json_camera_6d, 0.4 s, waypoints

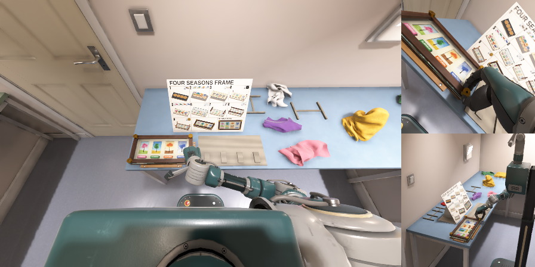R -55 134 677, -1 46 89, -27 -86 44, 17, tips 15 31 124, 24 62 125, 6 64 124, -10 43 56, -22 42 51. Base. Head 0 62. Camera 1496, 0 -47 -88
{"arm": {"position": [-0.055, 0.134, 0.677], "rotation": [-0.964, 0.233, -0.128, -0.265, -0.858, 0.440], "gripper": 0.017, "thumb": [0.015, 0.031, 0.124], "index": [0.024, 0.062, 0.125], "middle": [0.006, 0.064, 0.124], "ring": [-0.010, 0.043, 0.056], "little": [-0.022, 0.042, 0.051]}, "base": [0.000, 0.000, 0.000], "head": [0.001, 1.081]}

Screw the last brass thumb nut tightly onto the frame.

{"arm": {"position": [-0.056, 0.133, 0.676], "rotation": [-0.998, 0.058, -0.038, -0.069, -0.887, 0.457], "gripper": 0.001, "thumb": [0.017, 0.053, 0.116], "index": [0.022, 0.052, 0.121], "middle": [0.006, 0.052, 0.120], "ring": [-0.010, 0.043, 0.055], "little": [-0.021, 0.042, 0.051]}, "base": [0.000, 0.000, 0.000], "head": [0.000, 1.081]}
